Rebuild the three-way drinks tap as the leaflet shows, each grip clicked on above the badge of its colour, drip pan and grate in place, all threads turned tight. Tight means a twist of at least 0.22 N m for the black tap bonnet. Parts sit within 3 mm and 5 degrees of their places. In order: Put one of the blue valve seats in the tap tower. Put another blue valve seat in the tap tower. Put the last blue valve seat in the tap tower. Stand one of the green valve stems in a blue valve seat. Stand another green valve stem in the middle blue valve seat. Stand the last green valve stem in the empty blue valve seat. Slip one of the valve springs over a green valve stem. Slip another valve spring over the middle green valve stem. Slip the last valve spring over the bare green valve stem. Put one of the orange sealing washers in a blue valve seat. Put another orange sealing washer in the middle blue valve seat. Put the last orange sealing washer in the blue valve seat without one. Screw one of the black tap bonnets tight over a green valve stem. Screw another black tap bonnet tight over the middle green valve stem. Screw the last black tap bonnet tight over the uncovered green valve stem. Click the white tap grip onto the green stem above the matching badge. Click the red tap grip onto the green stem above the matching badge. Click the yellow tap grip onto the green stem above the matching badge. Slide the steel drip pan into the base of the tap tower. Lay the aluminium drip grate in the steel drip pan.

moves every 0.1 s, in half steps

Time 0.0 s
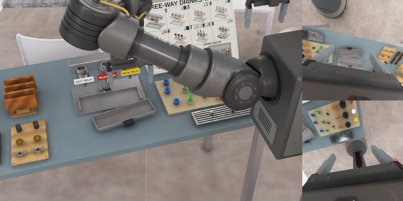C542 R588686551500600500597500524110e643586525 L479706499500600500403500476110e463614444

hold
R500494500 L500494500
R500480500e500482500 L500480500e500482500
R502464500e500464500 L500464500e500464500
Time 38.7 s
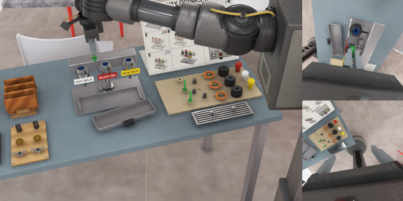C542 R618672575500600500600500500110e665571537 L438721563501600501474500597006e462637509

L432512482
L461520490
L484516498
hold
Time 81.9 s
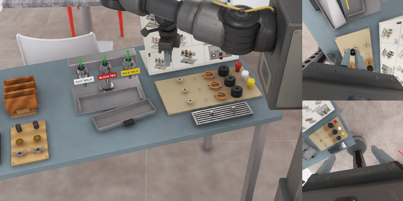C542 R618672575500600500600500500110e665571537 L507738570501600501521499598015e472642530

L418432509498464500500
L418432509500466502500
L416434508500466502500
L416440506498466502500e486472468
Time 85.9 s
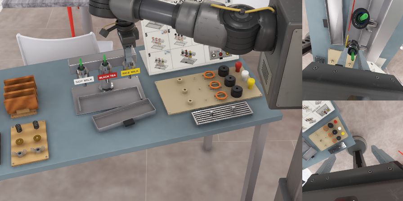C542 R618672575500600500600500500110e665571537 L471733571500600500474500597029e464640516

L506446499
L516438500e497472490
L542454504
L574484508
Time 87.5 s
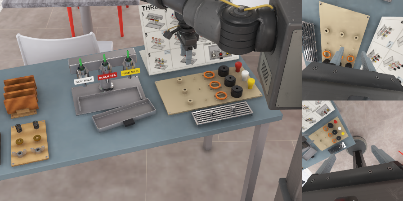C542 R618672575500600500600500500110e665571537 L529751590500600500474500597052e494649554

L582552532502500500504
L582552532
L576552531
L565556525
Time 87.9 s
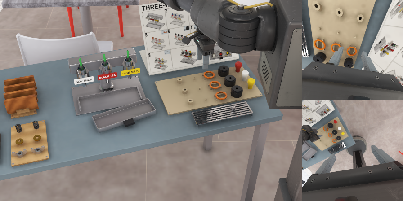C542 R618672575500600500600500500110e665571537 L547762597500600500474500597056e510658563

L548554517
L525546510
L508532503500500500503
L500514500
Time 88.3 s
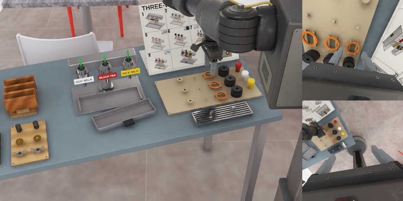C542 R618672575500600500600500500110e665571537 L554772600500600500474500597058e519666565

hold
hold
hold
hold
hold
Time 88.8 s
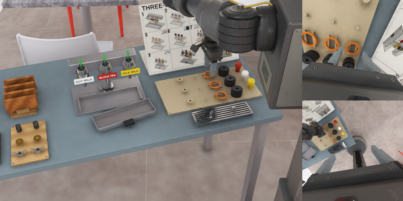C542 R618672575500600500600500500110e665571537 L554773600500600500474500597059e519666565

L500514500
L500528500
L500532500
L500524502
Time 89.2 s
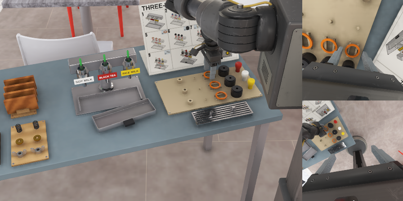C542 R618672575500600500600500500110e665571537 L554778600500600500474500597059e521669565

L500514498
L500504498e502496502
hold
L502498502500500500483
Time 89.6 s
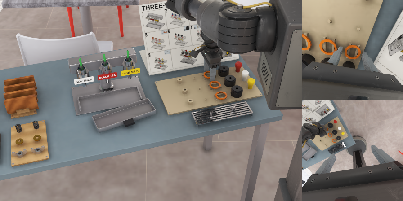C542 R618672575500600500600500500110e665571537 L554779600500600500474500597059e522670565

L500500500500500500500
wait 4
L500500500500500500494
hold
hold
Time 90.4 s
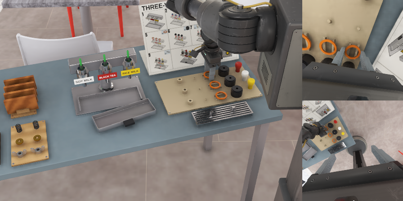C542 R618672575500600500600500500110e665571537 L554779600500600500474500597046e522670565

L498476500
L490450497
L467434489
L441432477
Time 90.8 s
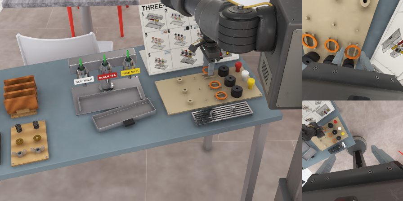C542 R618672575500600500600500500110e665571537 L550770599500600501474499597046e516664564

L425432473
L417436470e417444462
L415438470e423444459
L417438470
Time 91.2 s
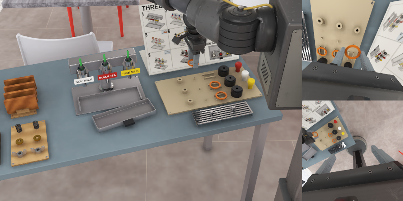C542 R618672575500600500600500500110e665571537 L533756593500600501474499597046e498652556

L417436470
L415436470
L415436472
L417438470
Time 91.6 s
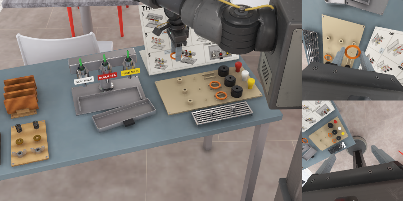C542 R618672575500600500600500500110e665571537 L515742586500600501474499597046e483643544

L417436470
L417436470
L415438472e457470435
L413440472e463470436
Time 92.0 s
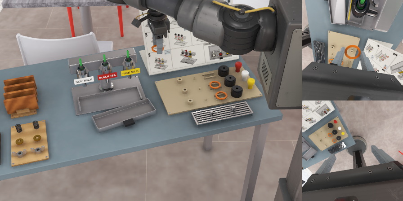C542 R618672575500600500600500500110e665571537 L497729580500600501474499597046e472636529

L409452471
L403466470
L399482470
L397496471
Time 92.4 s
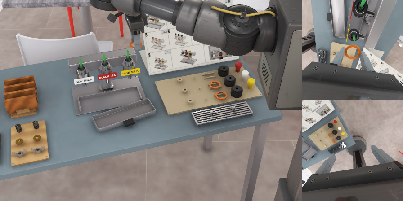C542 R618672575500600500600500500110e665571536 L476721573501600500474500597046e465635516

L395500471
L395500471
L395500471e491502477
L397500473e496496487
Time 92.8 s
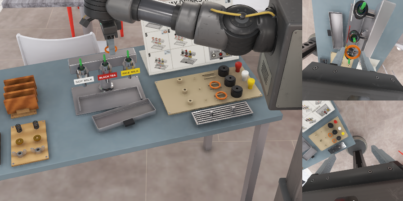C542 R618672575500600500600500500110e665571536 L453721567501600500474500597046e462636509

L397500473
L399502474
L412512477
L434524485
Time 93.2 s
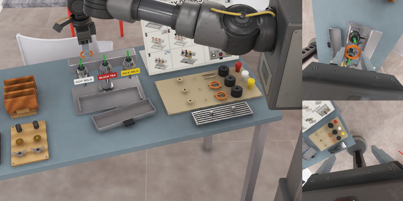C542 R618672575500600500600500500110e665571537 L432722561501600500474500597046e463637511

L463540493
L488548498
L500548502
L502540502
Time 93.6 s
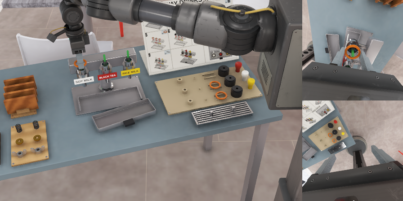C542 R618672575500600500600500500110e665571537 L427731560500600500474500597046e464642514

L500522500
L500506500
hold
hold
hold
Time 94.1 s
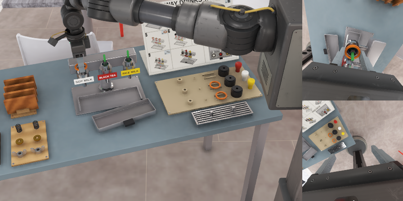C542 R618672575500600500600500500110e665571537 L427734560500600500474500597046e464643515

L502504500
L502510500
L500514500
L500516500
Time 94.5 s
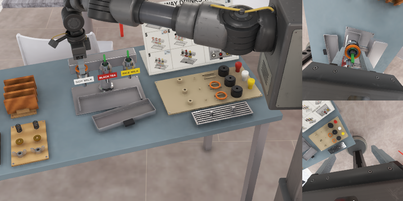C542 R618672575500600500600500500110e665571537 L427737560500600500474500597046e464644515

L500516500e502518502
L502516498e500522498
L500510498e502508498
L500502500
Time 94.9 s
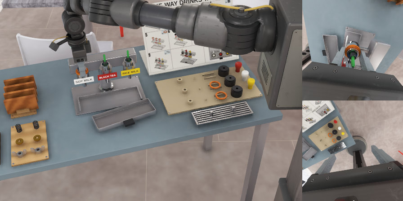C542 R618672575500600500600500500110e665571537 L428739560500600500474500597046e464647515

hold
hold
L500500500500500500510
hold
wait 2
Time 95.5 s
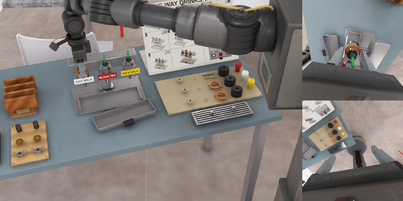C542 R618672575500600500600500500110e665571537 L428740560500600500474500597056e464647516

hold
hold
L500486500
L500464500
L502442500
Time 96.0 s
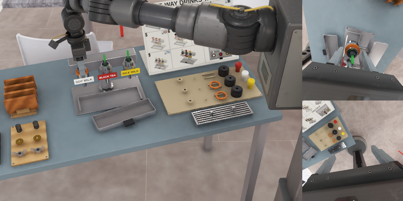C542 R618672575500600500600500500110e665571537 L427736560500600500474500597056e464645515

L502428498
L518432503
L547450509
L575472515
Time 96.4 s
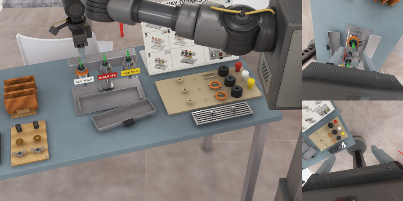C542 R618672575500600500600500500110e665571537 L432723561500600500474500597056e462639510

L592488521
L602498523
L606502523
L606502523
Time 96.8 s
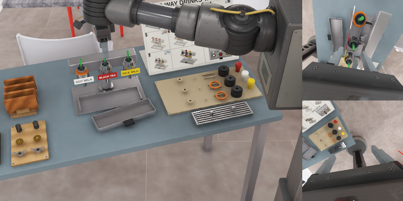C542 R618672575500600500600500500110e665571537 L453721566499600500474499597056e461639507

L608502523e507484519
L608502521e512480530
L606502521e513486534
L606512521e518492543
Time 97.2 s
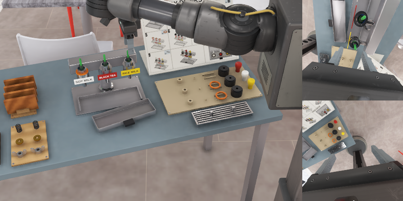C542 R618672575500600500600500500110e665571537 L476722570499600500474499597056e464636514

L602524521
L598536518
L595546513
L593554511
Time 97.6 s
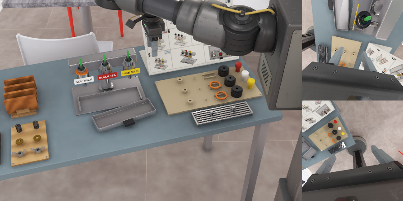C542 R618672575500600500600500500110e665572536 L497729574499600500474500597056e469638525

L591556513
L591554513
L589554513e548524563
L591554511e554526564
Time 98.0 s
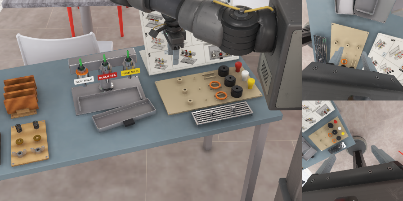C542 R618672575500600500600500500110e665571536 L516741577500600500474500597056e479643539

L589554511e556530558
L589554511500500498503
L589552513
L589554511
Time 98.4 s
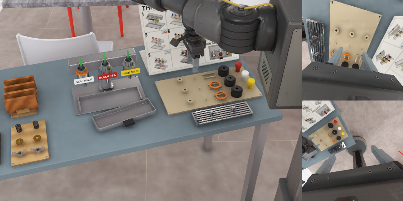C542 R618672575500600500600500500110e665571537 L536753579500600500474500597059e492651552

L591554513502500500500
L585554512
L577558511e572542534
L557556508
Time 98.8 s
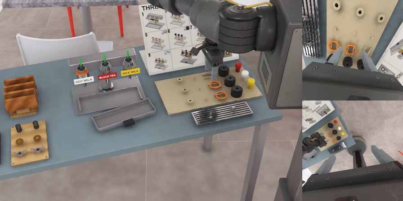C542 R618672575500600500600500500110e665571537 L554765582500600500474500597059e508661561

L530548504
L510532501
hold
hold
